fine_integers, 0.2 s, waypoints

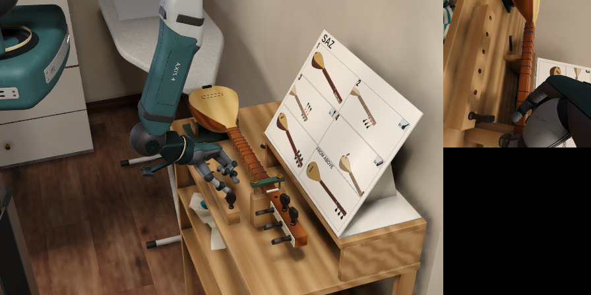R 460 126 911, 60 -30 -74, 49 87 5, 12, tips 15 28 124, 15 66 125, 6 44 74. Base. Camera 443 -1009 1770, 0 83 -56, 100 -2 -3
46034,12630,91072,6385,23293,-1833,1212,1520,2778,12423,1511,6617,12546,624,4363,7437,0,0,0

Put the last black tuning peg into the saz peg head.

45690,13192,88571,6306,23353,-1799,1205,1532,2738,12498,1484,6658,12550,617,4364,7429,-3,0,1
